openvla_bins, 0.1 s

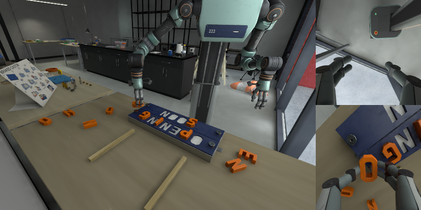R -117 -18 831, -2 90 44, 32 42 -85, 35, tips 0 -26 145, 12 26 146, -12 26 146. L 592 -12 859, -2 89 46, 24 -45 86, 77, tips 0 48 145, 12 -46 147, -12 -46 146. Base. Camera 479, 3 -89 -46

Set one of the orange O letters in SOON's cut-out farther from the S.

148 131 123 129 115 121 40 128 128 128 128 128 128 128 128 128 128 128 128 128 128 128 157 128 128 128 128 128 128 128 128 128 128 128 128
